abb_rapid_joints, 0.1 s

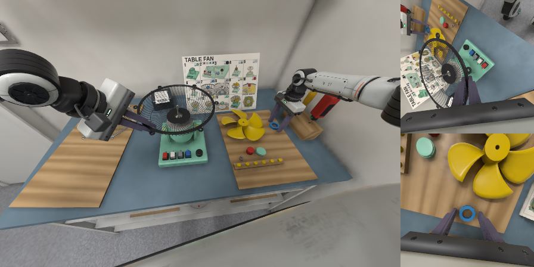R joints 85 58 -107 55 -80 72 -93, 513 -536 24, 0 0 -100, 100 -3 0, 66. L joints 116 43 -112 118 94 -47 114, 471 57 219, 32 -44 -84, -54 65 -54, 7. Torso joints 389. Base. Head -15 50. Camera 144 -21 534, 62 -17 -76, -27 -96 0
T_ROB_R: MoveAbsJ [85.3,57.9,-106.7,54.8,-79.9,71.8,-92.9], vmax, fine, tool0;
T_ROB_R: g_MoveTo 66.0;
T_ROB_L: MoveAbsJ [116.2,43.1,-112.1,117.9,93.8,-47.2,114.2], vmax, fine, tool0;
T_ROB_L: g_MoveTo 7.1;
Set_torso [389.0];
Set_base [0.0,0.0,0.0];
Set_head [-15.5,49.8];

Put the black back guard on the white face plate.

T_ROB_R: MoveAbsJ [85.3,58.0,-106.7,54.8,-79.9,71.7,-92.9], vmax, fine, tool0;
T_ROB_L: MoveAbsJ [115.3,43.7,-112.3,118.2,93.0,-45.9,114.6], vmax, fine, tool0;
T_ROB_L: g_MoveTo 0.5;
Set_base [0.1,0.0,0.0];
Set_head [-15.4,49.7];
